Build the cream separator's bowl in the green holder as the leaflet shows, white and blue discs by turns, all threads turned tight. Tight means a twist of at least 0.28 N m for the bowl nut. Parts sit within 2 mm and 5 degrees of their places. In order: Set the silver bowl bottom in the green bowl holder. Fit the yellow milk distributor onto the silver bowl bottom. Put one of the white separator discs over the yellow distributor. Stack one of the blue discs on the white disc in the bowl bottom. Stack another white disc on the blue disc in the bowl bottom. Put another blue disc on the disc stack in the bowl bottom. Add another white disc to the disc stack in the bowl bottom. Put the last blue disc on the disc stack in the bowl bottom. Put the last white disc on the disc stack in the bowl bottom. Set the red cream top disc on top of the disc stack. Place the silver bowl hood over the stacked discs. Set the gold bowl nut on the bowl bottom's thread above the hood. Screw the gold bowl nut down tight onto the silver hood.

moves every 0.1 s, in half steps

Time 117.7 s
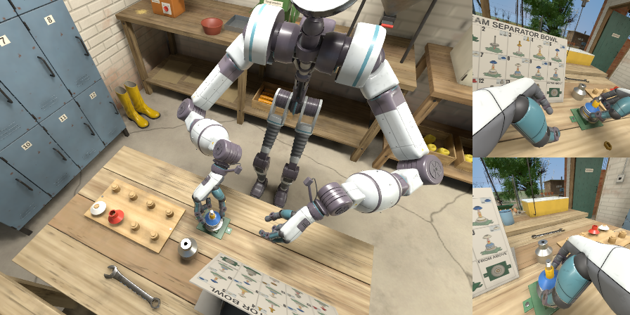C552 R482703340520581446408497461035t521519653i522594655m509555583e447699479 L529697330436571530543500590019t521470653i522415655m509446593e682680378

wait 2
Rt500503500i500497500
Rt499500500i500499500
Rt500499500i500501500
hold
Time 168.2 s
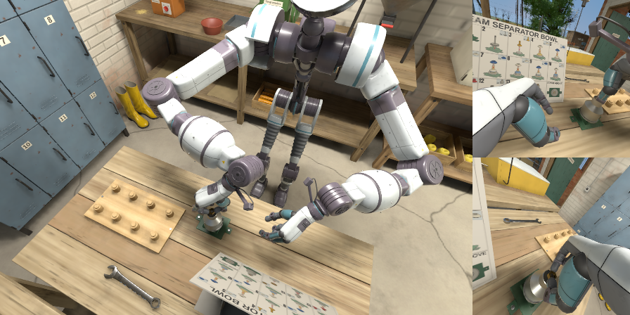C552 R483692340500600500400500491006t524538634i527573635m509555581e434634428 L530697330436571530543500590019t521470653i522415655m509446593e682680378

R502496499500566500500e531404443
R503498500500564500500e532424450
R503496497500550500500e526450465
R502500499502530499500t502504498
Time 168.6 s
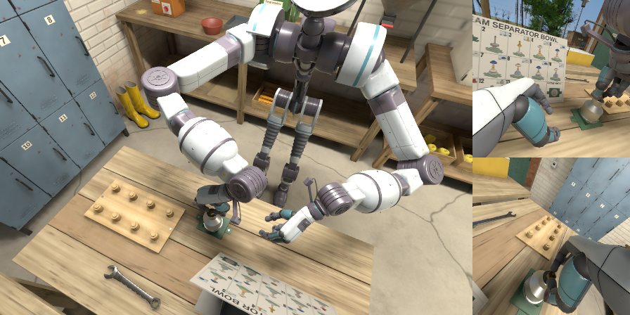C552 R483692340500600499407500536006t524538634i527573635m509555581e439619419 L530698330436571530543500590019t521470653i522415655m509446593e682680378

Re508490491
hold
hold
hold
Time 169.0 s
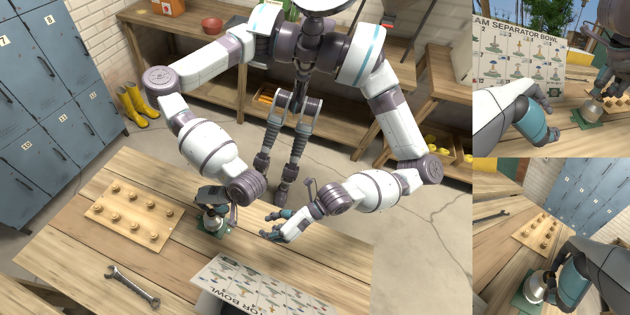C552 R483692340500600500409500541005t525539633i527573635m509555581e440618417 L529697330436571530543500590019t521470653i522415655m509446593e682680378

R503500497t500502499i500498499e502492496
R505500496500498500500t500501500i500499500e505484493
Rt500499500i500500499e503486495
R503500497500494500500i500501500
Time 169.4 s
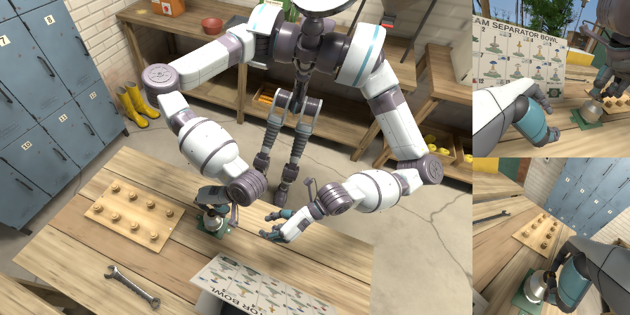C552 R483692340500600500408500540006t524538633i527575635m509555581e440615417 L529697330436571530543500590019t521470653i522415655m509446593e682680377

R502504499502484499500t500498500
R499500498500470500500t500498500i500501500
R498502501500450500500t500495500i500503499
R498502501500430500500t500495500i499508499m500499504e468470537
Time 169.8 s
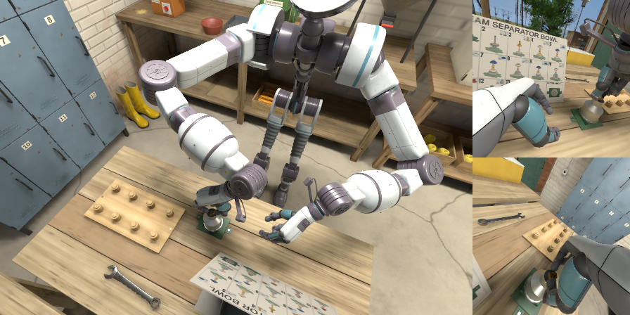C552 R483692340500600501401500514011t524535633i526578635m509555581e438613419 L530697329436571530543500590019t521470653i522415655m509446593e682680377

R497500500499410498500t500497500i499508500m500500507
R496498498499396498500m500500508e443460573
R496502501500388497500t500501500i500500501m500500507
R496498501499386498500e439474595
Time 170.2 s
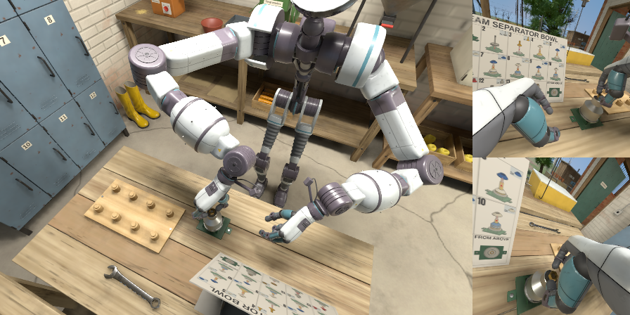C552 R483692340499600502416500445015t524533633i526584636m509554591e428607431 L530697330436571530543500590019t521470653i522415655m509446593e682680378

R494498499497388497500i500498500m500500503
R496498498499388496500e447486602
R496498498499396496500
R497496497499404496500e469484570
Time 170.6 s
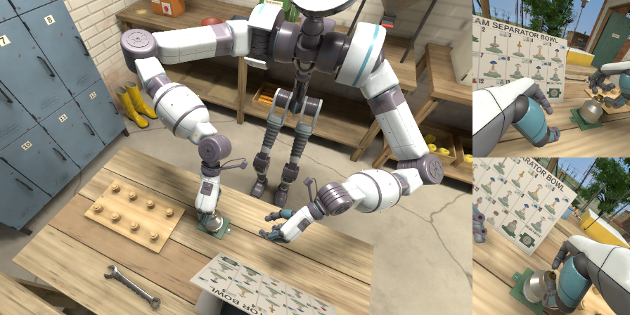C552 R483691339498600501476501403014t524534633i526583635m509554593e418603449 L529697330436571530543500590019t521470653i522415655m509446593e682680378

R499502498499416496500
R500500497499428496500e490478529
R499498498499440496500
R499496498499444496500
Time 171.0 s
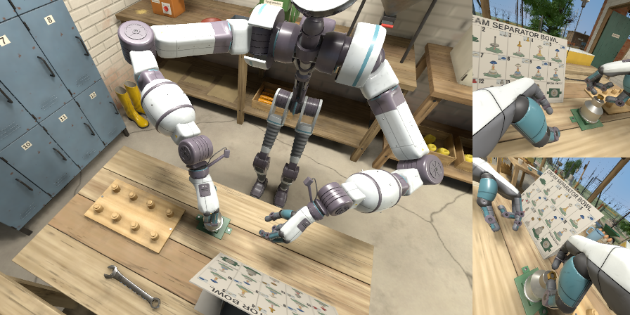C552 R483692339498600500525501403014t524534633i526583635m509554593e416599456 L530697329436571530543500590019t521470653i522415655m509446593e682680378

R499500498502444496500
R499500496500446497500
R499500496500448497500e497542497
R500500497500446497500e494574502
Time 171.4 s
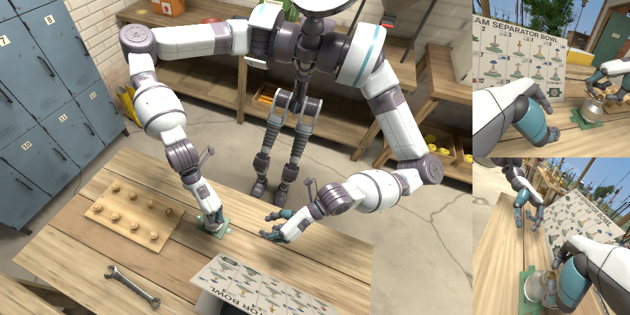C552 R483691339499600500559501419014t524534633i526583635m509554593e416602456 L530697330436571530543500590019t521470653i522415655m509446593e682680378

R500500500502442496500e499592493
R500500500500432497500
R500502500502432499500
R502500499502442499500
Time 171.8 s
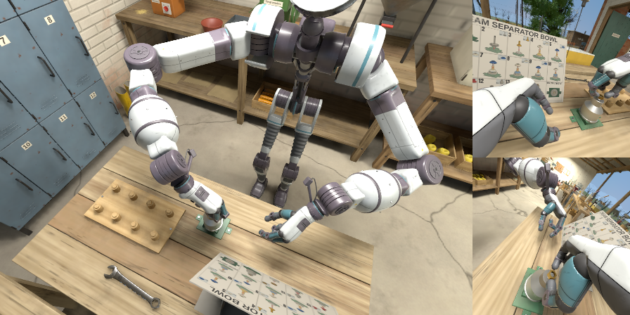C552 R482691339500600500588500453014t524534633i526583635m509554593e416617453 L529697330436571530543500590019t521470653i522415655m509446593e682680377

R503500497502462499500
R502500499500482500500
hold
hold
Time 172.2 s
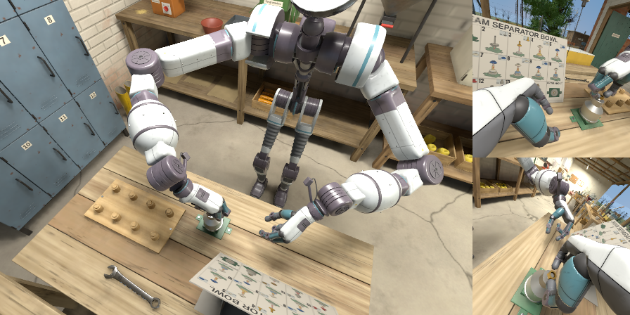C552 R483691339500600500593500464014t524534633i526583635m509554593e418620449 L529697330436571530543500590019t521470653i522415655m509446593e682680377

hold
hold
R498502501500492500500t500502500i500497500
R498502504500486500500t500504500i501495500
R500502503500488500500i501495500
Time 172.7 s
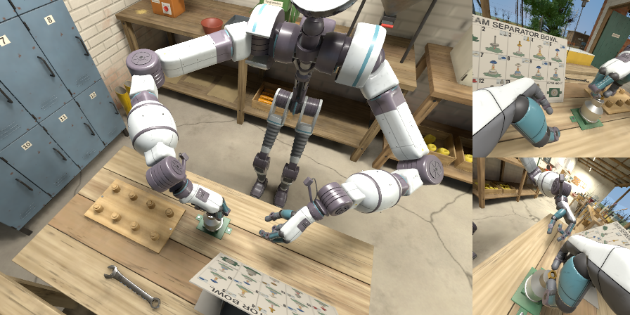C552 R483692339500600500595500468011t524536633i526580635m509554593e419620449 L530697330436571530543500590019t521470653i522415655m509446593e682680378

R500500500t500503500i501495500
Rt500502500i500499500
Rt500502500i500501500
Rt500502500
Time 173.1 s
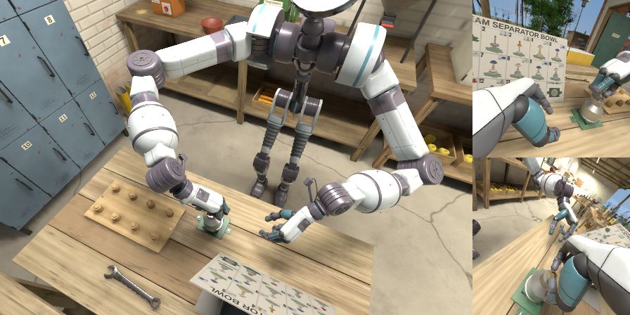C552 R483692339500600500595500470007t524539633i526578636m509554593e419620448 L530697330436571530543500590019t521470653i522415655m509446593e682680378

R498500501500502500500t500503500
R500500500500512500500t500504500
R500500500500528500500t500504500
R500500500500552500500t500499500e484474531
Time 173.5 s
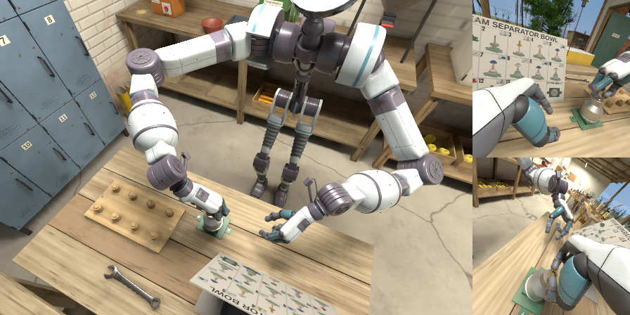C552 R482692339500600500591500458004t524542634i526579636m509554593e418620450 L529697329436571530543500590019t521470653i522415655m509446593e682680377

R500498500500568500500t500501498i500496498m500500499
R500498500500568500500t501504497i501493497m500499496e484450537
R500500500498562501500t501508496i501491496
R500500500498558501500t501507497i501493497m500500496e494448515
